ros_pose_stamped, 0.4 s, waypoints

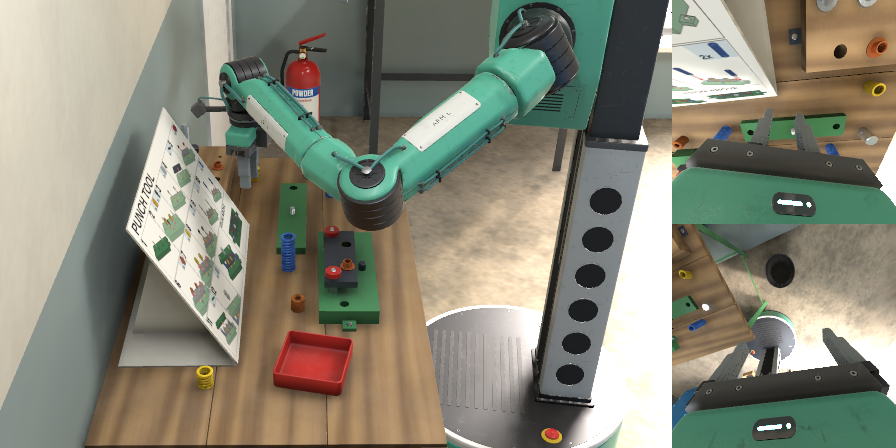R 478 -242 336, 0 0 -100, 0 -100 0, 110. L 600 265 109, -1 0 -100, -11 -99 0, 33. Base. Camera 233 1751 962, 11 -84 -53, -99 -14 2
right_pose: {position: {x: 0.4775, y: -0.2418, z: 0.3360}, orientation: {x: 1.000, y: 0.000, z: -0.001, w: 0.000}}
right_gripper: {position: 0.1100}
left_pose: {position: {x: 0.5998, y: 0.2649, z: 0.1086}, orientation: {x: -0.998, y: 0.055, z: 0.004, w: 0.000}}
left_gripper: {position: 0.0325}
base: {forward: 0.0000, left: 0.0000, turn_left: 0.000}

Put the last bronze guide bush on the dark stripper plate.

right_pose: {position: {x: 0.4777, y: -0.2429, z: 0.3357}, orientation: {x: 1.000, y: 0.000, z: -0.001, w: 0.000}}
left_pose: {position: {x: 0.6934, y: 0.1461, z: 0.0995}, orientation: {x: -0.994, y: 0.110, z: 0.001, w: -0.002}}
base: {forward: 0.0000, left: 0.0001, turn_left: 0.000}
